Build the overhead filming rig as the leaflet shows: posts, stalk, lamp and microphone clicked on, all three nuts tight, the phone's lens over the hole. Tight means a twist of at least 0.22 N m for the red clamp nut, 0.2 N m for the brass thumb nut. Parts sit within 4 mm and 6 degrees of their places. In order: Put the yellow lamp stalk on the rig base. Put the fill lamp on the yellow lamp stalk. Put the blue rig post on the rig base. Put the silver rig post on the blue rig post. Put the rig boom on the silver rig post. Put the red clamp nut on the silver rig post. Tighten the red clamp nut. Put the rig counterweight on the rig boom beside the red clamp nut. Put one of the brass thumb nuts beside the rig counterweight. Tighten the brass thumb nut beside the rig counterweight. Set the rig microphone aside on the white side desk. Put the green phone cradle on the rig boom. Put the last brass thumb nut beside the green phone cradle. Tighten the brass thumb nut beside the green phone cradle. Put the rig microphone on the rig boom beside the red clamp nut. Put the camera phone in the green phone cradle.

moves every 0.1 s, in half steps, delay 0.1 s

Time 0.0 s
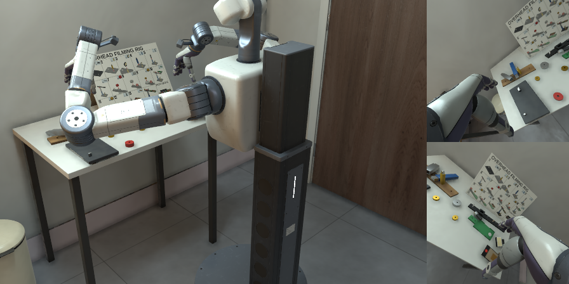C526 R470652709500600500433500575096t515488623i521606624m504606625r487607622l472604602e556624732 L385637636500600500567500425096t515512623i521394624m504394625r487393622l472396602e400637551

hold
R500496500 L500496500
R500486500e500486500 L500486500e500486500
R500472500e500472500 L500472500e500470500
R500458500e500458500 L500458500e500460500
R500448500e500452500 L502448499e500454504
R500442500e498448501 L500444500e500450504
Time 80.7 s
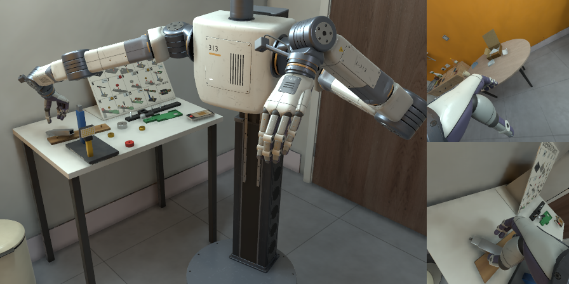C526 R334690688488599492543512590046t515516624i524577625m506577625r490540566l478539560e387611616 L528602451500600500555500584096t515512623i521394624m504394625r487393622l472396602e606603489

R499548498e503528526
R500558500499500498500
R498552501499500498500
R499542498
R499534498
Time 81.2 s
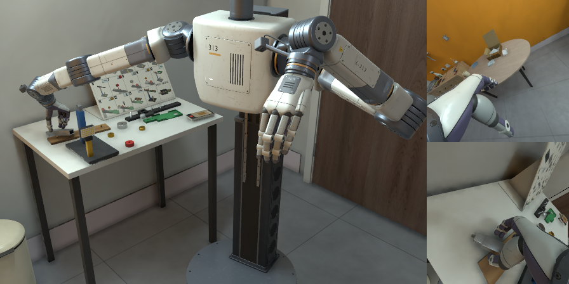C526 R334701688490599492544512589046t515516624i524577625m506577625r490540566l478539560e389617621 L528602451500600500555500584096t515512623i521394624m504394625r487393622l472396602e607603489

R499520498
hold
hold
Rt500505500i500495500m500495500
hold
Ri500495500m500495500
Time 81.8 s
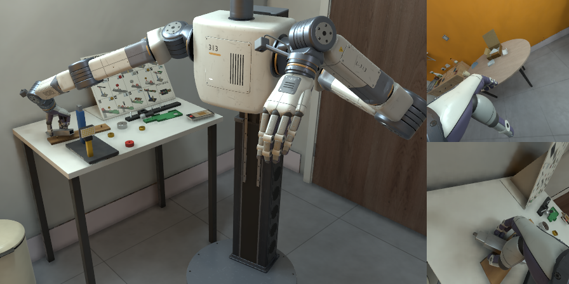C526 R333705687490599492544512589044t515517624i524577625m506576625r490540566l478539560e390621624 L528602451500600500555500584096t515512623i521394624m504394625r487393622l472396602e607603489

Rt500504500i500495500m500495500
Rt500504500i500495500m500495500
Ri500495500m500495500
Rt499504500i500495500m500495500
Rt499504500i500495500m500497500
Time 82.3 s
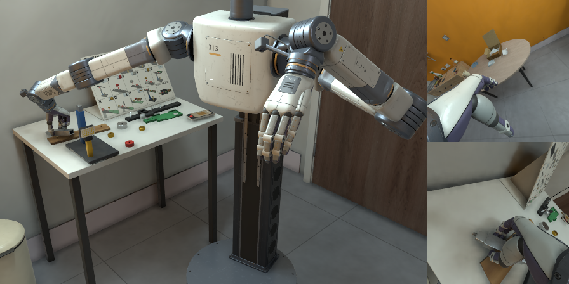C526 R334704687490599492544512589029t516524624i524568625m506568626r490540566l478539560e390621624 L528602451500600500555500584096t515512623i521394624m504394625r487393622l472396602e607603489

Rt499500500i500499500m500499500
Rt501512497i499495498m500494497r500500499l501500499
Rt502523493i498489496m499489495r500500497l501500497
Rt503531489i498485495m499485493
R500496500r500500497l501500497
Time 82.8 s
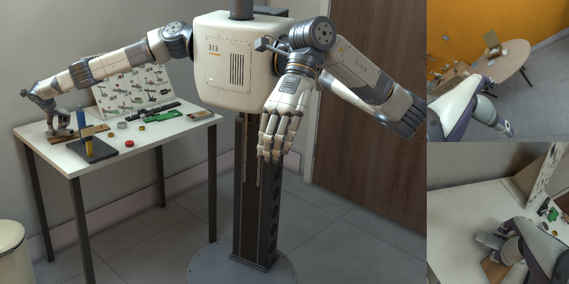C526 R333705687490599492544512589025t515526624i523566625m507566625r490540565l479539558e390621624 L528602451500600500555500584096t515512623i521394624m504394625r487393622l472396602e607603489

R501478502t503530489i498485495m499485494r500500497l501500497
R501460502r500500497
R500454500r500500497l500500498
R499460498r500500497l500500498
R499478498
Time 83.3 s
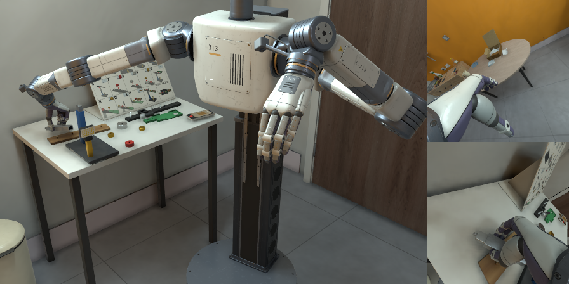C526 R333698688490599492544512589024t515526624i523566625m505566625r490540560l479539554e389617621 L528602451500600500555500584096t515512623i521394624m504394625r487393622l472396602e606603489

R500492500
Rr500501498l500501499
hold
hold
R505476485496506512500r499501499l500501499
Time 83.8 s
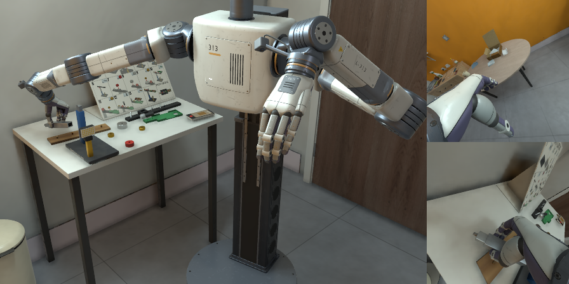C526 R333696688490599492544512589024t515527624i523566625m505566625r491541557l479540552e388615619 L528602451500600500555500584096t515512623i521394624m504394625r487393622l472396602e606603489

R510450471492512524500
R516422451489516538500
R521408441490518548500r500502499l500501499e504382402
R523400434495518555500e520370399
R521402437503518559500e533372409
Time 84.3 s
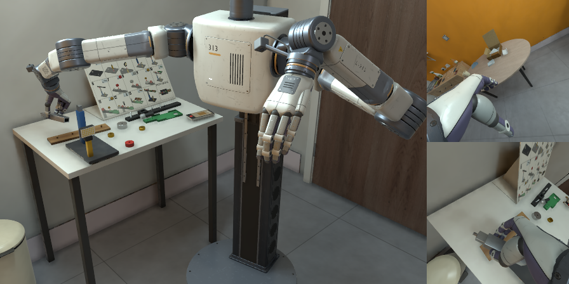C526 R335680677461591487547532583024t515527624i523566625m505566625r490542556l478542551e388598603 L528602451500600500555500584096t515512623i521394624m504394625r487393622l472396602e606603489

R520414446507514555500e539388426
R519432459511510547500e536414448
R520444467511508543500e538466437
R521452475513504540500e543532414
R520458480515500541500e550592398
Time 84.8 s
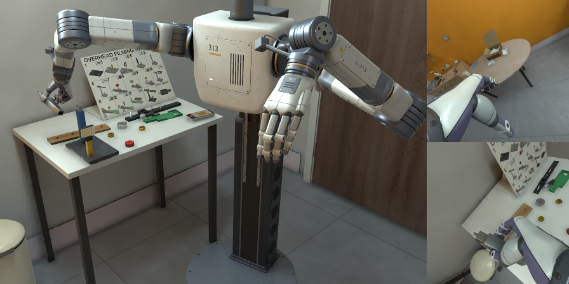C526 R339660666425566498538545581024t515527624i523566625m505566625r490543556l478542550e396575585 L528602451500600500555500584096t515512623i521394624m504394625r487393622l472396602e606603489

R519460482516496543500e555620405
R523460483517490547500e568654419
R530458489520482554500
R536460493521474556500
R540466498520470554500
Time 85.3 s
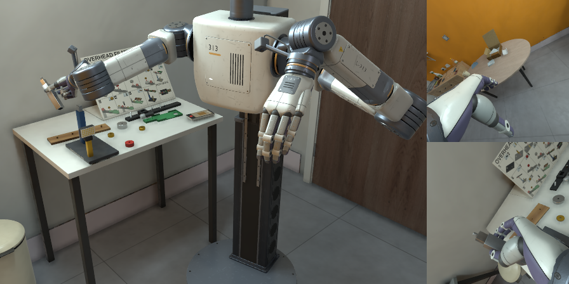C526 R344648662405532499512541590024t515527624i523566625m505566625r490543556l478542550e412607563 L528602451500600500555500584096t515512623i521394624m504394625r487393622l472396602e606603489

R541468502519464553500
R543472506519460551500t502529489
R547476511515456548500
R552480513515452546500
R556480518515450541500e557604615
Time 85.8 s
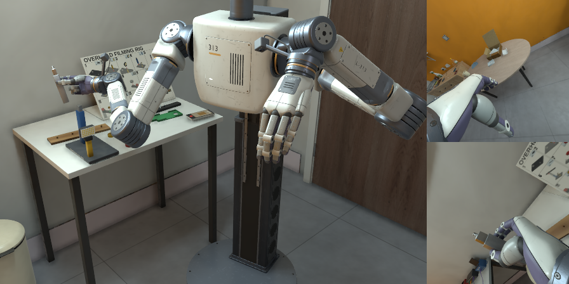C526 R355640661406493468467522592024t515527624i523566625m505566625r490543556l478542550e433651574 L528602451500600500555500584096t515512623i521394624m504394625r487393622l472396602e606603489

R559484521516450537500e542580614
R551500522513458529500
R540520517508466523500
R525526510505480513500
R512522504
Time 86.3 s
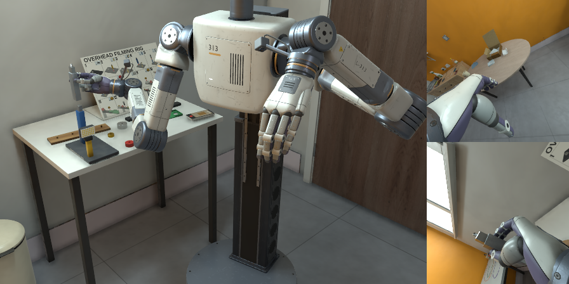C526 R368640664427476435434500575024t515527624i523565625m505566625r490543556l478542550e444670600 L528602451500600500555500584096t515512623i521394624m504394625r487393622l472396602e606603489

R502512499
R499508498
R498506501
R498506501
hold
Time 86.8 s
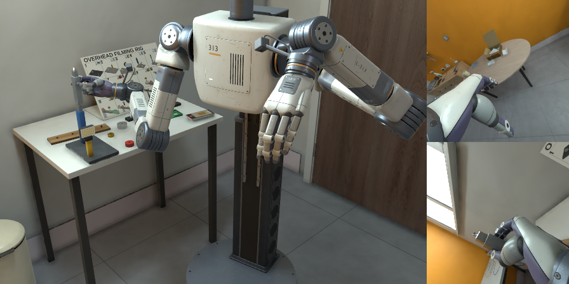C526 R369643665429476434432499574024t515527624i523566625m505566625r490543556l478542550e446671602 L528602451500600500555500584096t515512623i521394624m504394625r487393622l472396602e606603489

hold
hold
R500500500498500501500
R500504500498498501500
R500506500497498499500
R500504500497498499500
